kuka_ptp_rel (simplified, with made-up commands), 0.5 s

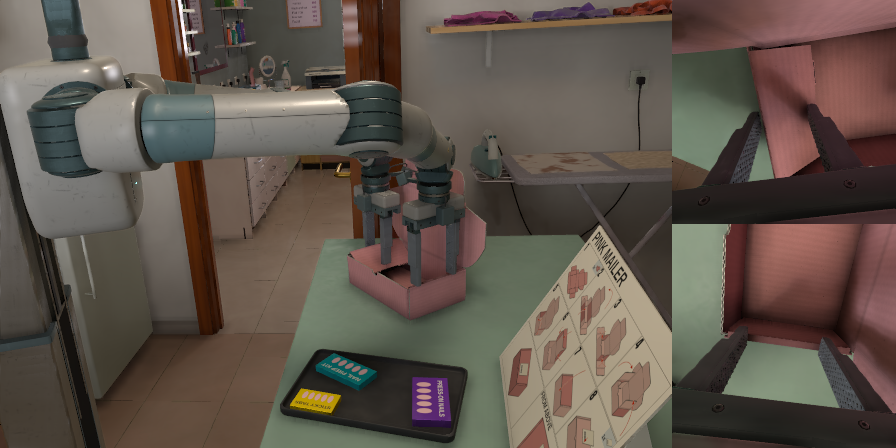R joints 91 19 -113 75 98 -68 -52, 697 -114 88, 0 0 -100, 96 28 0, 86. L joints 80 22 -97 86 81 -79 81, 641 88 62, 0 0 -100, 28 -96 0, 55. Torso joints 796. Base. Camera 228 -1166 610, 23 92 -33, 96 -26 -6

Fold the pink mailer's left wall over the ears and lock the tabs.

R: PTP_REL {A1 0.03, A2 0.00, A3 -0.01, A4 0.07, A5 -0.02, A6 0.00, A7 0.07}
L: PTP_REL {A1 1.26, A2 -4.75, A3 -4.78, A4 -3.90, A5 -1.75, A6 -6.60, A7 -7.25}
L: GRIP(60.4)
